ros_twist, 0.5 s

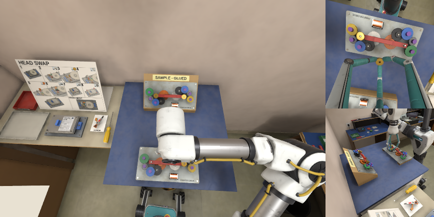R 448 1 91, 0 0 -100, 24 97 0, 19, tips 0 -16 199, 14 8 199, -14 8 199. Base. Camera 299 3 740, 47 7 -88, 13 -99 0

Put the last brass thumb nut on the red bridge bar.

twist: {linear: {x: -0.111, y: 0.108, z: -0.012}, angular: {x: 0.00, y: 0.00, z: 0.54}}
gripper: {position: 0.005}
thumb: {thumb_x: 0.000, thumb_y: 0.000, thumb_z: 0.000}
index: {index_x: 0.000, index_y: 0.000, index_z: 0.000}
middle: {middle_x: 0.000, middle_y: 0.000, middle_z: 0.000}
cmd_vel: {linear: {x: 0.000, y: 0.000}, angular: {z: 0.000}}
